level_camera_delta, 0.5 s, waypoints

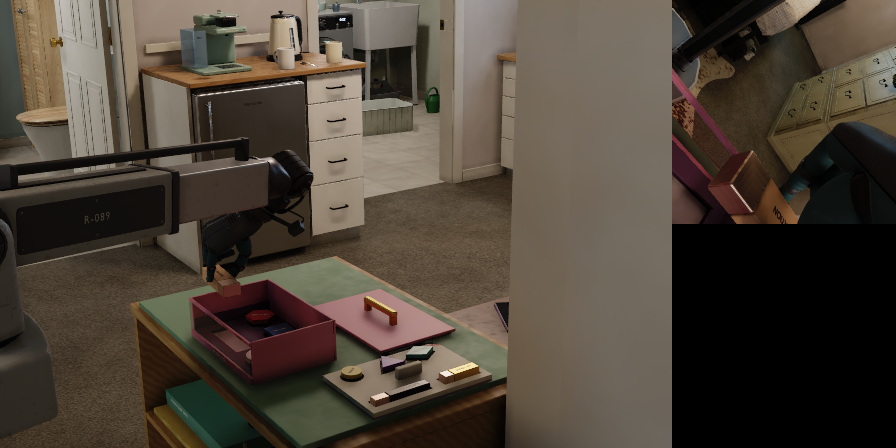R -229 615 1645, -21 91 35, -88 -2 -47, 10, tips 15 26 122, 15 69 123, 7 32 72, -8 28 66, -17 31 57. Base. Camera 1554, -1 30 95, 100 3 0

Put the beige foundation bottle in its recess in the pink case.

R519516460499493500490t501518495i503481496m500500499r500501498l500500500 B500500500
